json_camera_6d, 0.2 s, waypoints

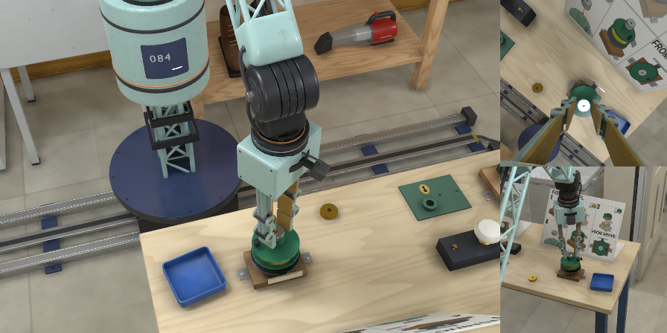R 48 111 1127, 1 66 75, -65 57 -50, 39. Camera 1052, -1 -67 -75
{"arm": {"position": [0.048, 0.111, 1.127], "rotation": [0.764, 0.478, -0.435, -0.646, 0.575, -0.503], "gripper": 0.039}}

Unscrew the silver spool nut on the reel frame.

{"arm": {"position": [0.049, 0.111, 1.127], "rotation": [0.764, 0.477, -0.434, -0.645, 0.575, -0.503], "gripper": 0.022}}
